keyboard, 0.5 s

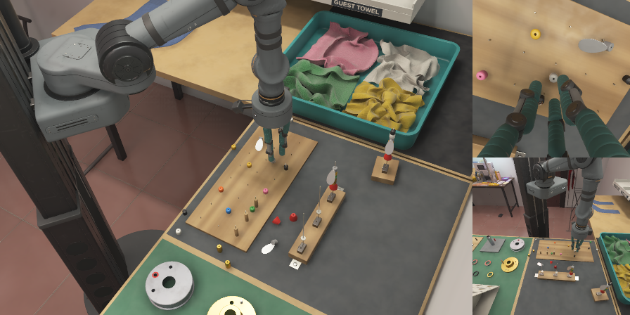R 12 1051 933, 0 100 0, -52 0 85, 26. Base. Camera 1908, -7 75 66, 100 9 0

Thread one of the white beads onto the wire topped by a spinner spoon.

> a6 f11 w5 e2
